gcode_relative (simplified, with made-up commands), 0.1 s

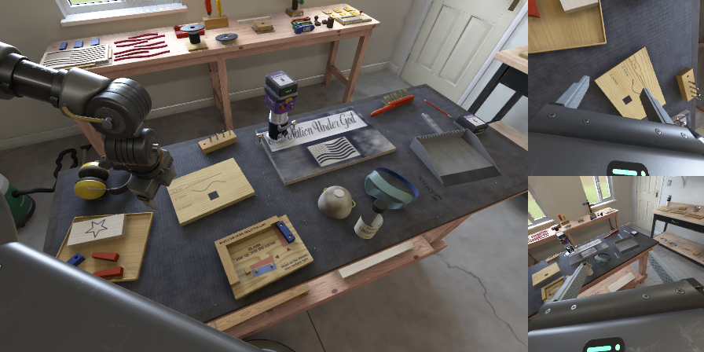R 209 -483 500, 94 19 -29, 22 -97 7, 110. L 403 413 142, 20 17 -97, 98 7 21, 90. Base. Head 20 50. Camera 122 27 668, 60 22 -77, 34 -94 0

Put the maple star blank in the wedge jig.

T2 G91 G1 X-10.4 Y20.8 Z-4.9 A0.2 B0.8 C3.2 S90.4
